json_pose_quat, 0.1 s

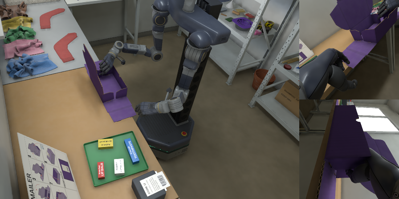R 538 -131 45, 86 10 -50, 11 93 36, 0, tips 16 48 120, 23 59 121, 6 44 75, -10 40 66, -21 39 60. L 420 277 37, 11 -35 -93, -84 46 -27, 34, tips 15 -14 124, 15 -81 125, 6 -44 74, -10 -40 66, -21 -39 60. Base. Camera 884 1059 1087, -38 -59 -72, -89 45 10
{"right": {"position": [0.538, -0.131, 0.045], "rotation": [0.483, 0.139, 0.854, 0.134], "gripper": 0.000, "thumb": [0.016, 0.048, 0.120], "index": [0.023, 0.059, 0.121], "middle": [0.006, 0.044, 0.075], "ring": [-0.010, 0.040, 0.066], "little": [-0.021, 0.039, 0.060]}, "left": {"position": [0.420, 0.277, 0.037], "rotation": [0.037, 0.486, -0.854, 0.182], "gripper": 0.034, "thumb": [0.015, -0.014, 0.124], "index": [0.015, -0.081, 0.125], "middle": [0.006, -0.044, 0.074], "ring": [-0.010, -0.040, 0.066], "little": [-0.021, -0.039, 0.060]}, "base": [0.000, 0.000, 0.000]}

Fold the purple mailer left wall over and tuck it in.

{"right": {"position": [0.538, -0.131, 0.039], "rotation": [0.488, 0.137, 0.852, 0.134], "thumb": [0.020, 0.065, 0.111], "index": [0.020, 0.042, 0.113], "middle": [0.007, 0.044, 0.075], "little": [-0.022, 0.040, 0.059]}, "left": {"position": [0.422, 0.298, 0.011], "rotation": [0.070, 0.449, -0.861, 0.227], "thumb": [0.016, -0.013, 0.124], "middle": [0.006, -0.044, 0.073], "little": [-0.022, -0.039, 0.059]}}
